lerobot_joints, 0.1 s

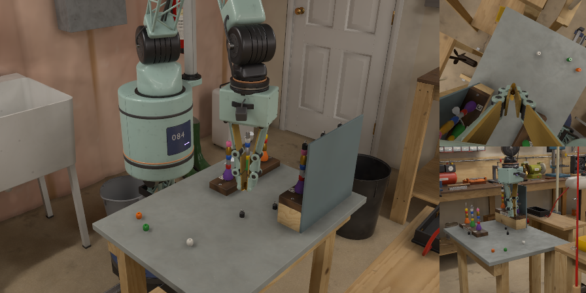R joints 23 36 107 -1 36 49, 717 -291 128, 2 -1 -100, -94 -33 -1, 12. Torso joints 147. Camera 1332 -1043 682, -62 66 -43, 73 69 1
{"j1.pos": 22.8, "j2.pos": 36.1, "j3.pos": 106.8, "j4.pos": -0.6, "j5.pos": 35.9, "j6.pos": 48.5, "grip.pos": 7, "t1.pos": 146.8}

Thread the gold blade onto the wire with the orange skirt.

{"j1.pos": 20.5, "j2.pos": 33.2, "j3.pos": 110.9, "j4.pos": 0.2, "j5.pos": 35.8, "j6.pos": 53.2, "grip.pos": 5, "t1.pos": 146.8}
